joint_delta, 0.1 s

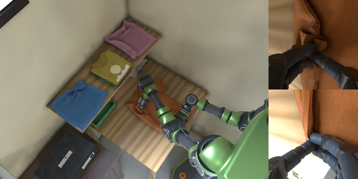R joints -26 -2 94 75 -82 94, 361 119 830, -17 55 -82, 24 -78 -57, 0, tips 0 -6 145, 12 4 147, -12 4 147. L joints -12 33 60 8 -97 110, 614 163 835, -17 55 -82, 3 -83 -56, 0, tips 0 7 146, 12 -5 147, -12 -5 148. Torso joints 633. Base. Camera 60 567 2493, 37 -24 -90, -61 -79 -4

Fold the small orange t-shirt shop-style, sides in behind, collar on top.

R502500500500498500500t500530480i500474484m500473484 L501504493502500496500t500468478i500525485m500528483 B500500500
